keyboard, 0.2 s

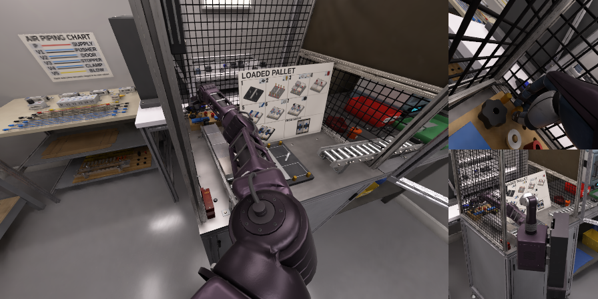R -149 394 714, -13 97 21, -52 -24 82, 5, tips 13 30 104, 20 48 105, 5 47 105, -9 34 51, -18 33 46. Base. Head -60 43. Camera 448, 0 68 73, 100 0 0

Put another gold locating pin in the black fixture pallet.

> d2 r21 s4 k1 e1 x5 thumb 0 -1 1 index 1 1 0 ring 0 1 -1
